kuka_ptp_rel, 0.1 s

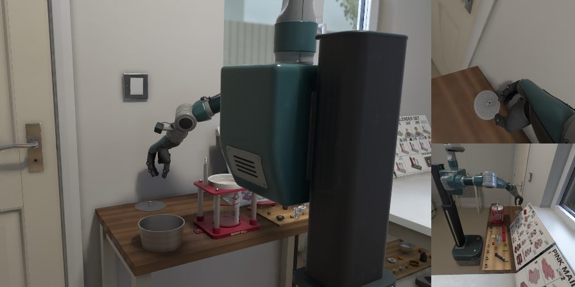R joints 100 19 -120 77 79 -37 46, 672 19 126, -2 1 -100, 91 40 -1, 26, tips 15 27 124, 24 68 125, 6 69 125, -10 40 66, -21 39 59. Torso joints 677. Base. Camera -461 449 445, 86 -49 -18, -49 -87 2

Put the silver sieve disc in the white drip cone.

PTP_REL {A1 -2.39, A2 -1.96, A3 0.28, A4 -4.12, A5 0.06, A6 0.79, A7 -1.13}
SET_thumb({thumb_x -0.6, thumb_y -5.1, thumb_z 1.0})
SET_index({index_x 0.1, index_y 2.5, index_z 1.7})
SET_middle({middle_x 0.0, middle_y 1.4, middle_z 0.6})
SET_ring({ring_x 0.0, ring_y -0.6, ring_z 1.6})
SET_little({little_x 0.4, little_y 0.0, little_z 1.4})
